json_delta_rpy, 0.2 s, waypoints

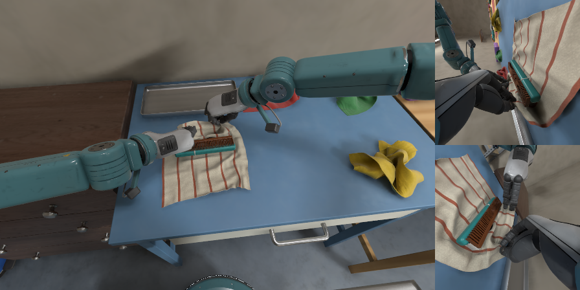R 575 -55 826, 36 2 -93, 12 99 7, 0, tips 15 41 122, 21 54 124, 4 54 124. L 525 54 836, 78 -2 -62, -7 99 -12, 0, tips 12 -41 124, 22 -49 125, 4 -54 125. Base. Head -6 54. Camera 179 -7 1261, 58 -6 -81, -10 -99 0

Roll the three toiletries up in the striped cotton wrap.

{"right": {"position": {"x": -7.5, "y": -2.6, "z": 7.0}, "rotation": {"roll": -0.1, "pitch": -5.1, "yaw": 0.0}, "thumb": {"thumb_x": 1.3, "thumb_y": 8.3, "thumb_z": -3.0}, "index": {"index_x": -1.0, "index_y": -5.4, "index_z": -2.5}, "middle": {"middle_x": 0.1, "middle_y": -1.2, "middle_z": -0.6}}, "left": {"position": {"x": -1.1, "y": 0.9, "z": 0.6}, "rotation": {"roll": 0.1, "pitch": 0.7, "yaw": 0.0}, "grip": 0.01, "thumb": {"thumb_x": 4.6, "thumb_y": -14.2, "thumb_z": -4.9}, "index": {"index_x": -2.2, "index_y": 9.9, "index_z": -3.8}, "middle": {"middle_x": 0.3, "middle_y": 3.5, "middle_z": -1.5}}}
